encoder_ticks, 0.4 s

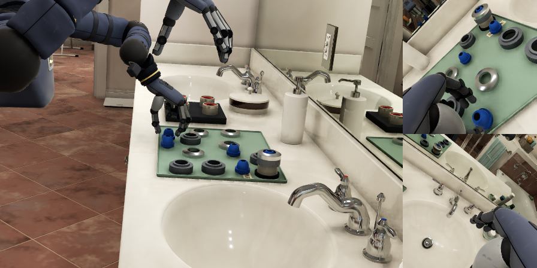R joints 87 88 -42 119 -92 102 -141, 391 -419 335, 0 0 -100, 98 -20 0, 96, tips 15 -12 123, 21 106 124, 4 106 125, -13 107 122, -28 104 102. L joints 77 30 -91 128 40 -87 85, 429 21 54, 0 0 -100, -97 25 0, 37, tips 15 -21 124, 24 -73 125, 6 -73 125, -10 -40 66, -21 -39 60. Torso joints 712. Base. Camera 202 -1426 497, 21 93 -29, 98 -19 8
3042,3052,1572,3407,998,3209,445,96,15,-12,123,21,106,124,4,106,125,-13,107,122,-28,104,102,2922,2386,1009,3506,2498,1056,3011,37,15,-21,124,24,-73,125,6,-73,125,-10,-40,66,-21,-39,60,712,0,0,2048

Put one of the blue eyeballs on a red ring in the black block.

3042,3052,1572,3408,998,3209,445,96,15,-12,123,21,106,124,4,106,125,-13,107,122,-28,104,102,2898,2387,991,3496,2464,1071,3013,37,15,-20,124,24,-72,125,6,-73,125,-10,-40,66,-21,-39,60,712,0,0,2048
